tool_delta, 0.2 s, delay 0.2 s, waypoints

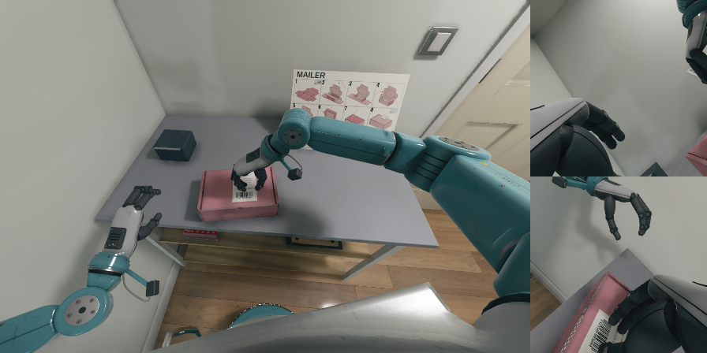R -42 449 319, 0 100 0, -100 0 3, 23, tips 15 28 124, 21 66 125, 4 65 125. L -275 423 244, 6 56 83, -4 83 -56, 50, tips 15 -14 124, 21 -79 125, 4 -80 125. Base. Camera 579, 0 78 62, 100 0 0

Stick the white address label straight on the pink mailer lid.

R501501501501500499499t500500500i500500500m500501500 L500500500500499500501t500500500i500500500m500500500 B500500500
